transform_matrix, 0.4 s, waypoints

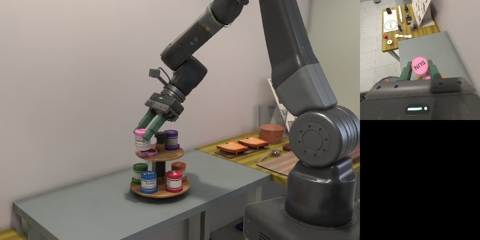R 448 272 998, -11 70 -71, 99 16 1, 41. Camera -567 652 1309, 87 -42 -24, -43 -90 1
matrix: -0.113 0.988 -0.107 0.448 0.696 0.156 0.701 0.272 0.709 0.005 -0.705 0.998; gripper: 0.041

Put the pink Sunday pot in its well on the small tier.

matrix: -0.114 0.987 -0.111 0.435 0.698 0.159 0.699 0.242 0.707 0.002 -0.707 0.996; gripper: 0.037
